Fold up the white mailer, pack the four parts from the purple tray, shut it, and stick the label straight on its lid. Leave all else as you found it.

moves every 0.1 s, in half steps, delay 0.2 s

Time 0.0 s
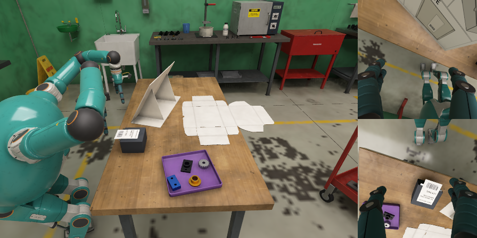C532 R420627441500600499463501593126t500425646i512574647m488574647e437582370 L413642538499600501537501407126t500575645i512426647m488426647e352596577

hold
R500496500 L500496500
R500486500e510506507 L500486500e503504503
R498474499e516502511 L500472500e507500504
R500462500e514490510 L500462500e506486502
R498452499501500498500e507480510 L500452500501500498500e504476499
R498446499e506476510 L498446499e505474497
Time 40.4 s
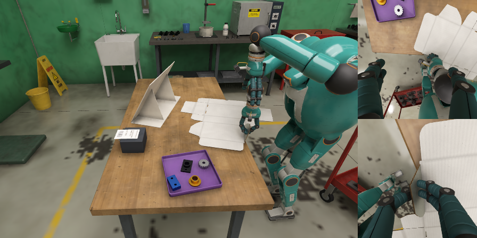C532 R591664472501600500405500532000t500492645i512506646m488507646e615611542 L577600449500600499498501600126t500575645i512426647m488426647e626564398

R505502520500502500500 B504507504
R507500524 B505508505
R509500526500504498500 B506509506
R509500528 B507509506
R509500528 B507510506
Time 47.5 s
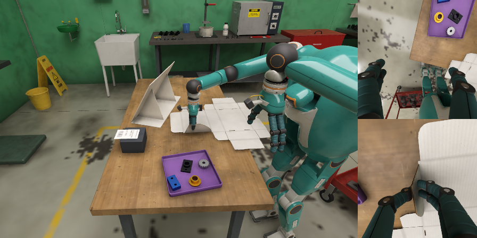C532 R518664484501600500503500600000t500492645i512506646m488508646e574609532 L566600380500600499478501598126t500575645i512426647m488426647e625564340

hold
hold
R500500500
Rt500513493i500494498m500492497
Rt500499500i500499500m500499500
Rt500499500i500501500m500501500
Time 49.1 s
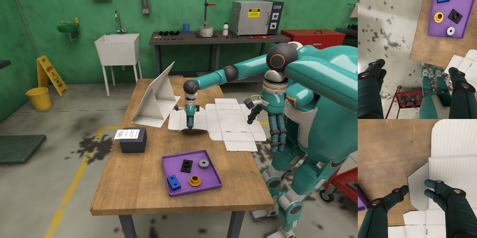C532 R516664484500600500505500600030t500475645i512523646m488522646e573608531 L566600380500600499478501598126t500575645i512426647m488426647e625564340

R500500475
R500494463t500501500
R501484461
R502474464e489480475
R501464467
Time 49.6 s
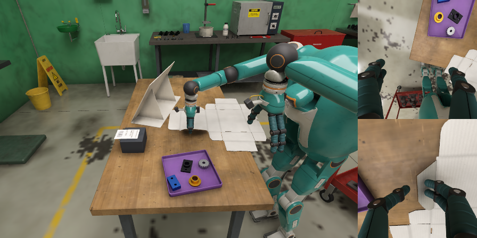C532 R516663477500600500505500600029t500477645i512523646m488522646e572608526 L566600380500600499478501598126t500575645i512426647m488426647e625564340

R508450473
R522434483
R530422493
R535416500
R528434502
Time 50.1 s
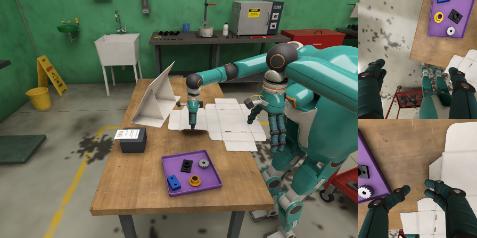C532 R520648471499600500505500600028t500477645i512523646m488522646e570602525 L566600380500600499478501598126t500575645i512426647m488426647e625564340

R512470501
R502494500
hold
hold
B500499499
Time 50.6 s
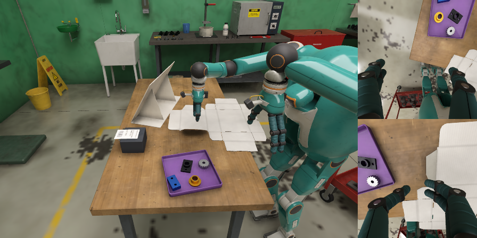C532 R524639471500600500505500600028t500477645i512523646m488522646e570599527 L566600380501600499478501598126t500575645i512426647m488426647e625564340

B499495497
R500502500 B497490494
B495484491
B494479488
B492474485
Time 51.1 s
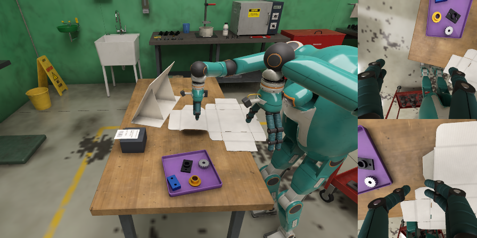C532 R524639477500600500507500600028t500477645i512523646m488522646e571599532 L565600385500600500479500598126t500575645i512426647m488426647e623564345

B491471482
B491468481
B490466480
B489465479
B489464478
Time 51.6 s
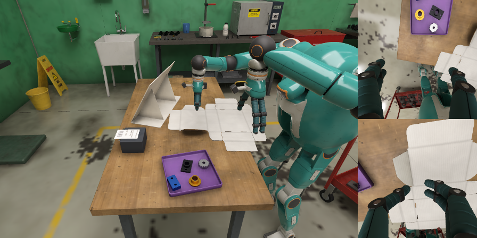C532 R527639504500600500513500599028t500477645i512523646m488522646e577599555 L562600409500600499486501599126t500575645i512426647m488426647e617564364

B489464478
B489465479
B490467480
B491469482
B492472483
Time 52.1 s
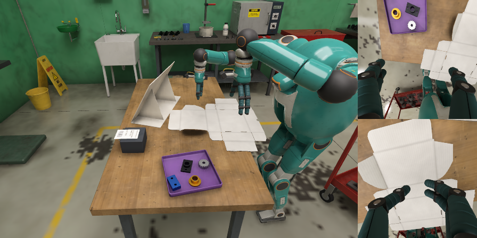C532 R533639535500600500521500598028t500477645i512523646m488522646e587599582 L560600438500600499494501600126t500575645i512426647m488426647e611564389

B493477486
B495482489
B496487492
B498492495
hold
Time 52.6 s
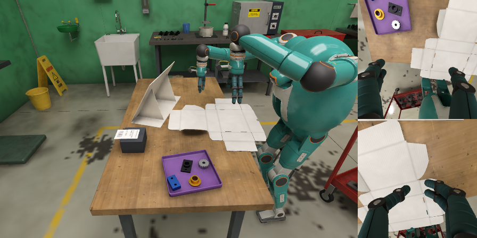C532 R537639554500600500526500597028t500477645i512523646m488522646e594599598 L560600456500600499499501600126t500575645i512426647m488426647e608564404

hold
hold
hold
hold
hold
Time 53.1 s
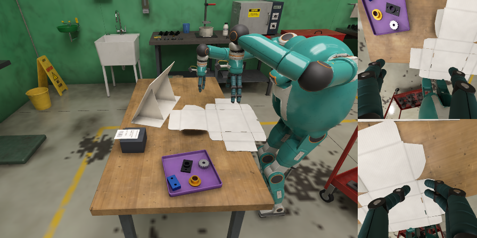C532 R537639554500600500526500597028t500477645i512523646m488522646e594599599 L559600456500600499499501600126t500575645i512426647m488426647e608564404

hold
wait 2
L502500502
L502504506504498498500
L504508512508496496500
L508510518512492492500
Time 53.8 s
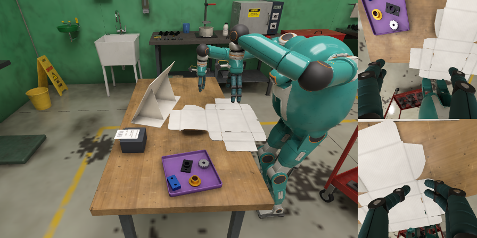C532 R537639555500600500526500597028t500477645i512523646m488522646e594599599 L560600457500600500499500600126t500575645i512426647m488426647e608564404

L512510526516490490500
L514514532520488488500e502506496
L516514536524484486500e504508494
L518512542526480482500e502512494
L522510548530478476500e502518494
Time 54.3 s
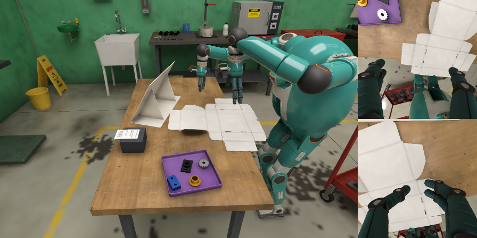C532 R537639555500600500526500597028t500477645i512523646m488522646e594599599 L563603464508599514490487599126t500575645i512426647m488426647e608566404

L521508552532474472500e502520494
L521498556534470470500e504520492
L521494558536468464500e504524492
L517486558538464458500e506526492
L511474558540460452500e508526490
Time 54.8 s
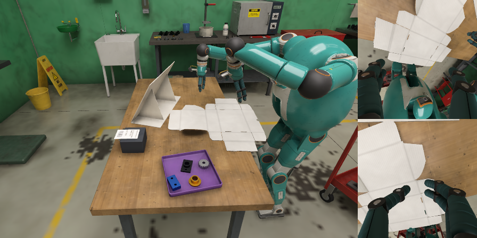C532 R537639555500600500526500597028t500477645i512523646m488522646e594599599 L569605478523586545461466585126t500575645i512426647m488426647e609572402

L505468554541456446500e508530490
L496464548541454438500e508532490
L482452540543454432500e510530490
L468450530541452426500e510532490
L454450520541452418500e512534488
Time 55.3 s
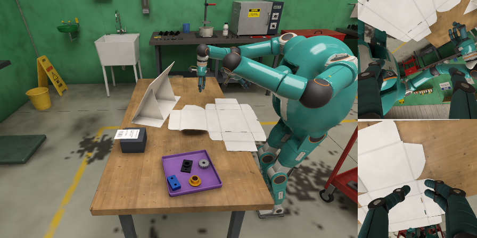C532 R537639555500600500526500597028t500477645i512523646m488522646e594599599 L570595494531547583416472547126t500575645i512426647m488426647e611579400

L440452505543452412500e514534488
L424460489543454408500e516536488
L412470473545454402500e516536488
L400490457547456396500e518538488
L395508441549460394500e520536488
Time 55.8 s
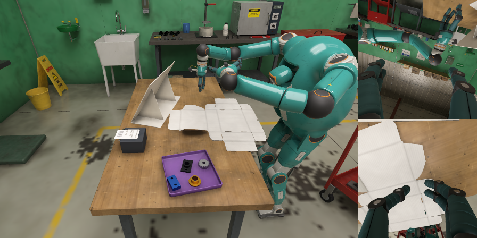C532 R537639555500600500526500597028t500477645i512523646m488522646e594599599 L554582496504495600408539506126t500575645i512426647m488426647e614588397

L393530429551462393500e520534490
L395558417553462391500e522536488
L403578411557464391500e522536490
L413582417559466397500e516534496
L423564437559470409500e506532506
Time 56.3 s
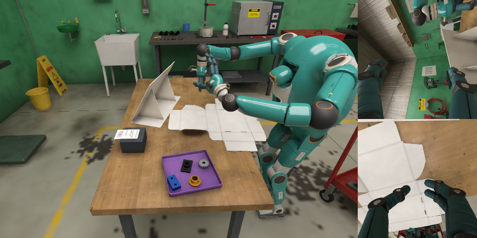C532 R537639555500600500526500597028t500477645i512523646m488522646e594599599 L524589478449475582481597518126t500575645i512426647m488426647e619597394

L432550461559474419500e496532514
L444544481557478425500e490532520
L460546498555486427500
L478550512555492427500
L492558522553498425500e492534524
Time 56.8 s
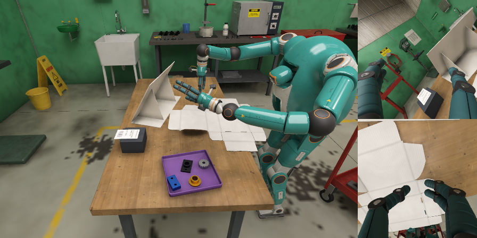C532 R537639555500600500526500597028t500477645i512523646m488522646e594599599 L505605465418494557541562567126t500575645i512426647m488426647e618604397

L504566520551502425500e494528520
L514574506549502422500e500524514
L526582488547500420500e508526508
L536574482543502424500e512522502
L546562488543506430500e512522502
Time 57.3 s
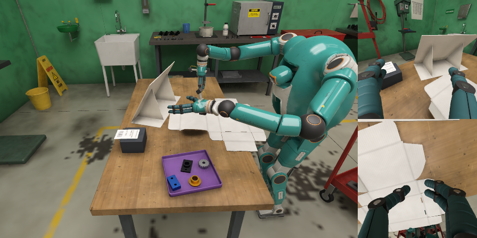C532 R537639555500600500526500597028t500477645i512523646m488522646e594599599 L505624468424525560558486580126t500575645i512426647m488426647e618612402

L552548495543508436500e512520502
L554530499541510442500e512518502
L556516501539512448500e510518502
L556508501538514452500
L552496499536514458500
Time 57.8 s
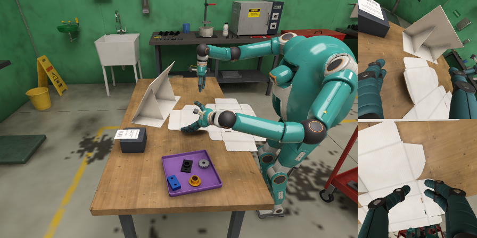C532 R537639555500600500526500597028t500477645i512523646m488522646e594599599 L519637466449537577535427559126t500575645i512426647m488426647e622618402

L548490496534514464500
L544486494530514470500
L540484494528514474500
L536482492526514480500
L530484492522512484500
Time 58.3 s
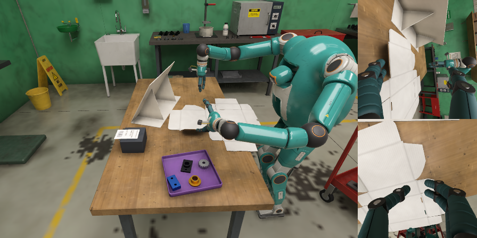C532 R537639555500600500526500597028t500477645i512523646m488522646e594599599 L533635465470525592511405529126t500575645i512426647m488426647e624621402

L524484492518510486500e506512504
L520486492514506488500e504512504
L514492494510504492500
L508492496508504496500
L504498498
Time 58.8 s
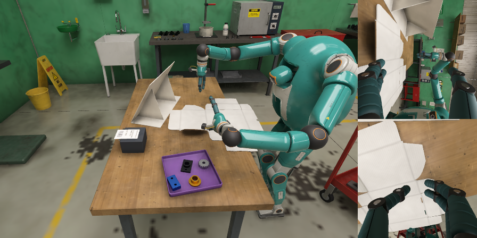C532 R537639555500600500526500597028t500477645i512523646m488522646e594599599 L540631463481511598499401511126t500575645i512426647m488426647e626623403

hold
hold
hold
hold
R500500498500494502500
R502500494500486504500
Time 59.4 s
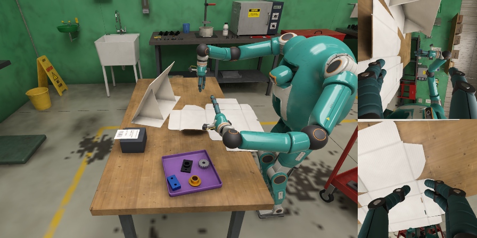C532 R537639555500600500526500597028t500477645i512523646m488522646e594599599 L541630463482508598498400508126t500575645i512426647m488426647e626623403

R504498490500478506500
R506498484500468508500
R508500480502456510500
R512500476502448512500e502496512
R516500472502440512500e504494516
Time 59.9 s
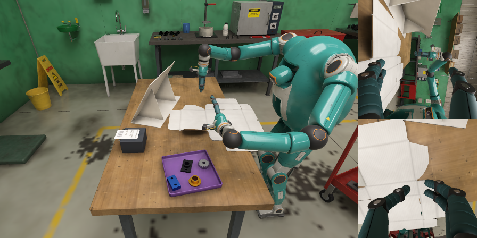C532 R538639552495600500506501600028t500477645i512523646m488522646e595600600 L541630463482509598498400508126t500575645i512426647m488426647e626623403

R522500468504432514500e504496514
R530502462504424514500e506500514
R536506462506418514500e508500518
R544508460506412516500e508500518
R552510459506408516500e508500520
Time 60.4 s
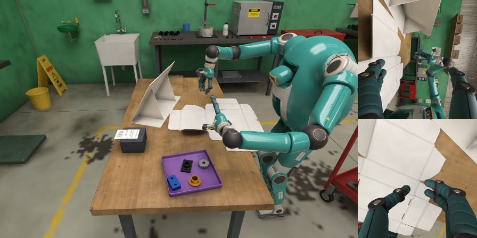C532 R544639543484599496446495584028t500477645i512523646m488522646e596599604 L541630463482509598498400508126t500575645i512426647m488426647e626623403

R562512459508404516500e508500520
R570514459508404516500e508500518
R576512461508404516500e510498520
R584514465508404514500e510498518
R588516471506406514500e510498520
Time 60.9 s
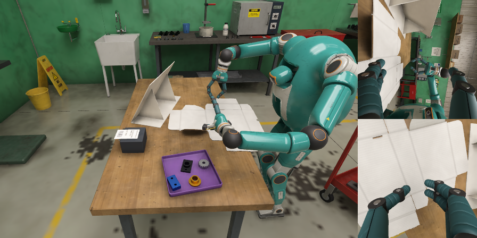C532 R560642532477596485403479512028t500477645i512523646m488522646e598599609 L541630463482509598498400508126t500575645i512426647m488426647e626623403

R592516475504408514500e510498520
R594514479504412512500e510498518
R592510485502416512500e510498516
R588510489500424510500e508498516
R584510493500432510500
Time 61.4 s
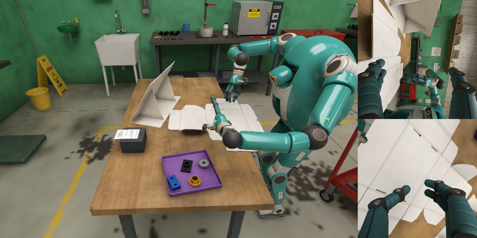C532 R585646524483595473431469435028t500477645i512523646m488522646e601598614 L541630463482509598499400508126t500575645i512426647m488426647e626623403

R578504497498438508500
R568502499498446506500
R556502501498458506500
R544502500496468504500
R532500500498476502500
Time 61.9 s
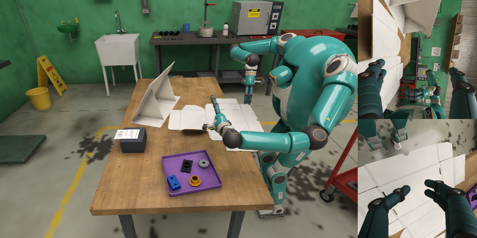C532 R606648523494593465481464409028t500477645i512523646m488522646e602598617 L541630463482509598498400508126t500575645i512426647m488426647e626623403

R518500500500486502500
R506500500
hold
R500500500
hold
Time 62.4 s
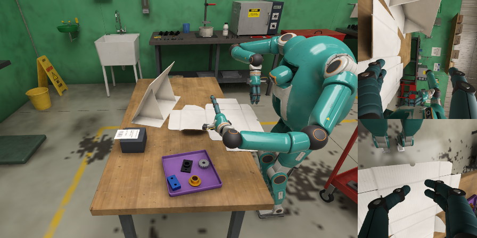C532 R612648523498593463495463407028t500477645i512523646m488522646e603599618 L541630463482509598498400508126t500575645i512426647m488426647e626623403

R500502500t500495500i500504500m500504500 L500502500t500497500i500503500m500503500
R500522500498498500500t500487500i500512500m500513500 L496522504t500489500i500511500m500511500
R500544500t500479500i500520500m500521500 L490548508t500494502i500505501m500505501
R500558500t500475500i500525500m500526500 L486562510t500499500i500501500m500501500
R498556500t500475500i500528500m500527500 L484560508t500499499i500503499m500503499
R500536500t500477500i500525500m500523500 L484562508498500500500i500503499m500503499
R500514500m500516499 L486560508t500497499i500504499m500504499
